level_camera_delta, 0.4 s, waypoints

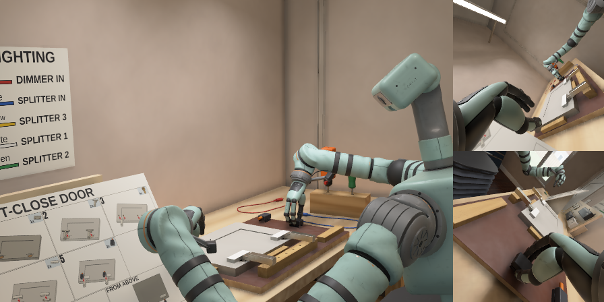R 201 452 1594, 0 100 0, -61 0 -79, 22, tips 13 21 105, 18 55 106, 4 55 106. L -68 343 1091, 11 77 63, -14 64 -76, 22, tips 13 -22 104, 18 -56 105, 4 -57 106. Base. Camera 490, 0 15 99, 100 2 0

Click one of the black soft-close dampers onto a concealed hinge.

R500500500500500500483t503532488i499481492m500492495 L500500500t500500500i500500500m500500500 B500500500
